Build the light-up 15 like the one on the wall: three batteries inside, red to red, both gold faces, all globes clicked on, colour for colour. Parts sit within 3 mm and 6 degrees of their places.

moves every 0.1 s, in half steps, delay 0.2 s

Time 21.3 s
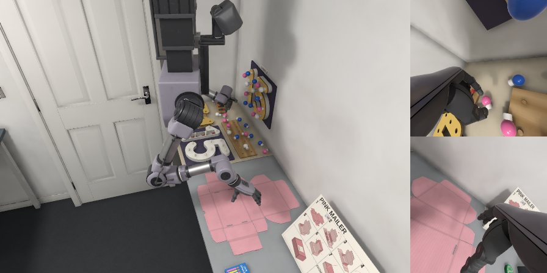C539 R545782470500599489600500506096t515488623i526605624m505606625r484606622l460602603e442747480 L538801694482598500463493407015t515475624i522433626m505456574r489460566l473463560e461721670

L465504584512462496500
L468494585512462496500
L474484585511464494500
L476478584511464492500
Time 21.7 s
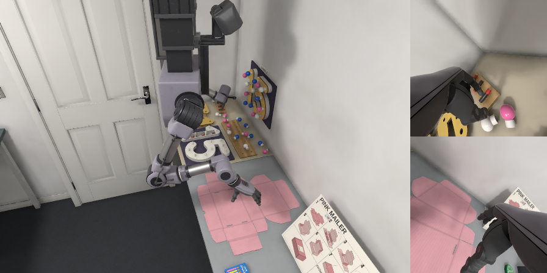C539 R545782470500599489600500506096t515488623i526605624m505606625r484606622l460602603e442747480 L531804712484599501490500400015t515475624i522433626m505456574r489460566l473463560e463720671

L479476584509464489500
L485474583506464487500
L495492577500466484500
L502516570496470482500
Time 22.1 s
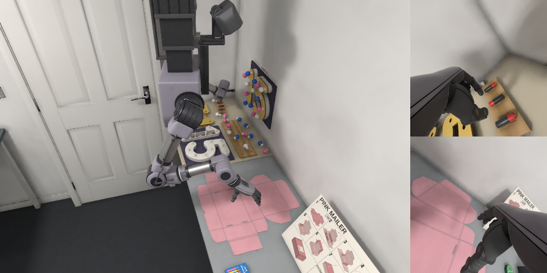C539 R545782470500599489600500506096t515488623i526605624m505606625r484606622l460602603e442747480 L526800731490599504520506402015t515475624i522433626m505456574r489460566l473463560e469713677

L504538544494480485500
L504546514
L504536497
hold
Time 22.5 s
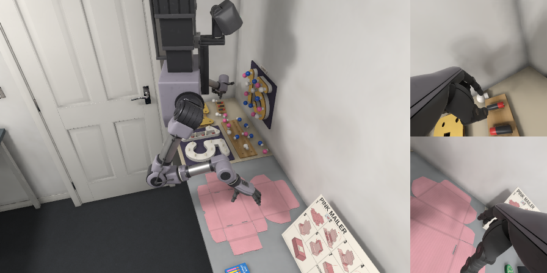C539 R545782470500599489600500506096t515488623i526605624m505606625r484606622l460602603e442747480 L527803743501600500538500408015t515475624i522433626m505456574r489460566l473463560e477722673

L502504500
hold
L500502498498500500500
hold
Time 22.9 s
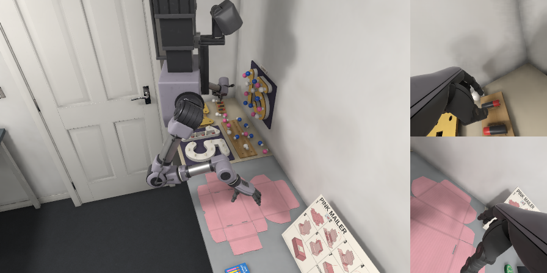C539 R545782470500599489600500506096t515488623i526605624m505606625r484606622l460602603e442747480 L527807743501600501538500407015t515475624i522433626m505456574r489460566l473463560e478724671

hold
hold
L506510501
L511522505500500502500
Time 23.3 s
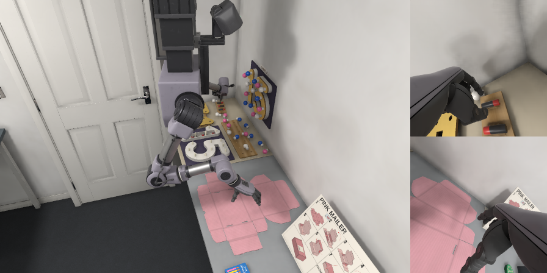C539 R545782470500599489600500506096t515488623i526605624m505606625r484606622l460602603e442747480 L527807743501600500538500407015t515475624i522433626m505456574r489460566l473463560e478724671

L511534505
L507540503
L503534504
L502522502
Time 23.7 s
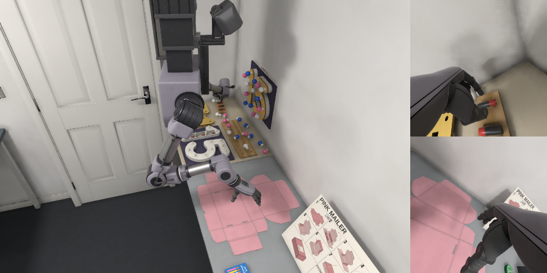C539 R545782470500599489600500506096t515488623i526605624m505606625r484606622l460602603e442747480 L529812744500600499538500407015t515475624i522433626m505456574r489460566l473463560e486730666

L500510502
hold
hold
Lt500499500i500502500
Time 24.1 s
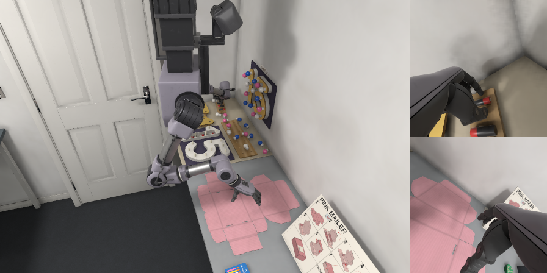C539 R545782470500599489600500506096t515488623i526605624m505606625r484606622l460602603e442747480 L529816744500600500538500407015t515475624i522433626m505456574r489460566l473463560e490732664

Lt500496500i500505500
L500502500
Lt499496500i499506500
Lt499496500i499506500
Li500506499
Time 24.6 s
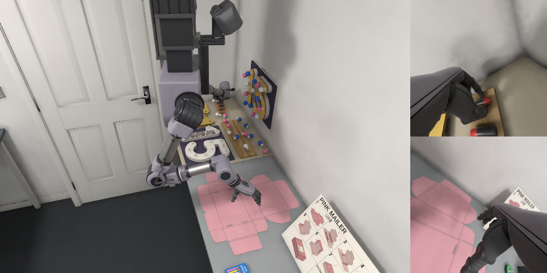C539 R545782470500599489600500506096t515488623i526605624m505606625r484606622l460602603e442747480 L529816744500600500538500407010t515472624i522437626m505456574r489460566l473463560e490732664

Lt500496500i499507499
Lt500496500i499506500
Lt501500500i500501500
Lt501496499i500504498m500500499r500500499l500500499
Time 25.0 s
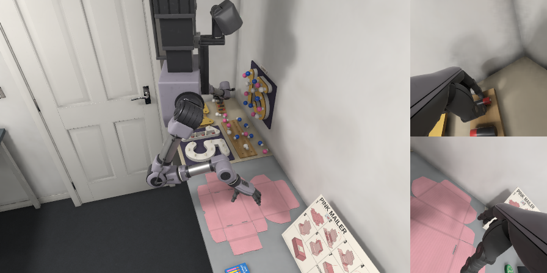C539 R545782470500599489600500506096t515488623i526605624m505606625r484606622l460602603e442747480 L529816744500600500538500407003t515468624i521443626m505456574r489460566l473463560e490732664

Lt501493498i499505497m500500497r500500497l500500497
hold
Lt501492498i499507498m500500497r500500497l500500497
Lm500500497r500500497l500500498
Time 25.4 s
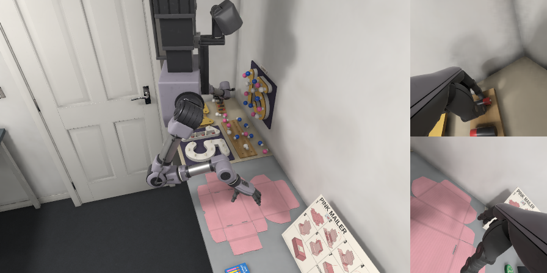C539 R545782470500599489600500506096t515488623i526605624m505606625r484606622l460602603e442747480 L529816744500600500538500407002t515468624i521444625m505456572r489460565l473463558e490732664

Lm500500497r500500497l500500498
hold
Lm500500497r500500497l500500498
hold
